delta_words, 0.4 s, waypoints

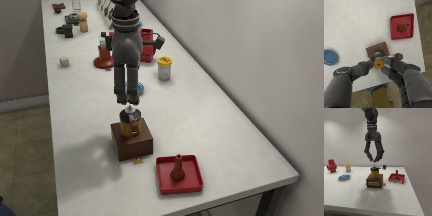R -74 433 647, 1 100 1, -7 1 -100, 19, tips 0 -22 176, 15 20 178, -15 19 178. Base. Camera 618, 1 59 80, 100 -2 0

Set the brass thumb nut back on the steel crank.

R left 5 down 6 tipaway 0 close 15t500506498i500494498m500496498 B500500500
